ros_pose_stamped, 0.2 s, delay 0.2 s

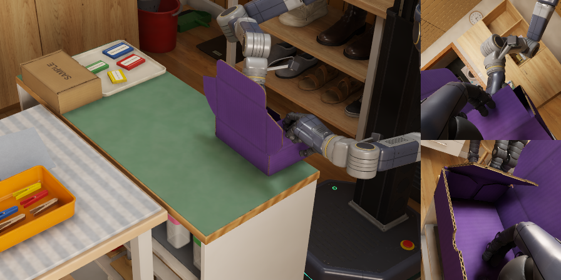R 496 16 857, 0 0 -100, 65 76 0, 21, tips 15 28 124, 24 64 125, 6 65 125, -10 40 66, -21 39 60. L 489 163 928, 3 -67 -75, -3 75 -67, 61, tips 15 -9 124, 24 -87 125, 6 -83 125, -10 -40 65, -22 -39 59. Base. Camera 1479 1178 1954, -47 -65 -59, -82 57 1
right_pose: {position: {x: 0.4961, y: 0.0157, z: 0.8573}, orientation: {x: -0.346, y: -0.938, z: -0.001, w: 0.002}}
right_gripper: {position: 0.0214}
right_thumb: {thumb_x: 0.0150, thumb_y: 0.0282, thumb_z: 0.1241}
right_index: {index_x: 0.0235, index_y: 0.0644, index_z: 0.1251}
right_middle: {middle_x: 0.0059, middle_y: 0.0647, middle_z: 0.1251}
right_ring: {ring_x: -0.0098, ring_y: 0.0402, ring_z: 0.0659}
right_little: {little_x: -0.0214, little_y: 0.0393, little_z: 0.0595}
left_pose: {position: {x: 0.4893, y: 0.1631, z: 0.9277}, orientation: {x: -0.020, y: 0.934, z: -0.356, w: 0.007}}
left_gripper: {position: 0.0612}
left_thumb: {thumb_x: 0.0149, thumb_y: -0.0086, thumb_z: 0.1244}
left_index: {index_x: 0.0244, index_y: -0.0870, index_z: 0.1249}
left_middle: {middle_x: 0.0062, middle_y: -0.0827, middle_z: 0.1252}
left_ring: {ring_x: -0.0097, ring_y: -0.0397, ring_z: 0.0655}
left_little: {little_x: -0.0215, little_y: -0.0392, little_z: 0.0589}
base: {forward: 0.0000, left: 0.0000, turn_left: 0.000}

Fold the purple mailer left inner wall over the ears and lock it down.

right_pose: {position: {x: 0.4967, y: 0.0153, z: 0.8484}, orientation: {x: -0.345, y: -0.939, z: -0.001, w: 0.001}}
right_gripper: {position: 0.0064}
right_thumb: {thumb_x: 0.0152, thumb_y: 0.0349, thumb_z: 0.1225}
right_index: {index_x: 0.0245, index_y: 0.0646, index_z: 0.1261}
right_middle: {middle_x: 0.0062, middle_y: 0.0657, middle_z: 0.1259}
right_ring: {ring_x: -0.0099, ring_y: 0.0403, ring_z: 0.0657}
right_little: {little_x: -0.0207, little_y: 0.0392, little_z: 0.0600}
left_pose: {position: {x: 0.4901, y: 0.1493, z: 0.9217}, orientation: {x: -0.020, y: 0.950, z: -0.311, w: 0.009}}
left_gripper: {position: 0.0479}
left_thumb: {thumb_x: 0.0150, thumb_y: -0.0201, thumb_z: 0.1233}
left_index: {index_x: 0.0231, index_y: -0.0792, index_z: 0.1248}
left_middle: {middle_x: 0.0061, middle_y: -0.0772, middle_z: 0.1242}
left_ring: {ring_x: -0.0097, ring_y: -0.0408, ring_z: 0.0643}
left_little: {little_x: -0.0212, little_y: -0.0394, little_z: 0.0583}
